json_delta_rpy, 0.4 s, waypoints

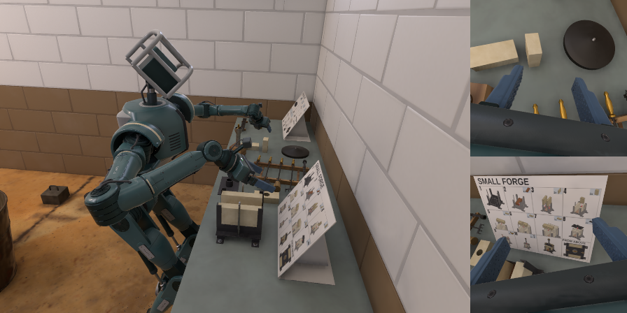R 486 -274 348, 79 30 -54, 36 -93 0, 110. L 471 576 199, 30 63 -72, 90 -43 0, 66. Base. Camera 477 -1102 826, -9 89 -44, 99 12 2

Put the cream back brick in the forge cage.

{"right": {"position": {"x": 0.1, "y": 0.0, "z": -0.1}}, "left": {"position": {"x": 2.0, "y": 82.3, "z": -38.3}, "rotation": {"roll": -3.4, "pitch": 1.8, "yaw": 22.7}}, "base": {"forward": -0.2, "left": 0.1, "turn_left": 0.0}}
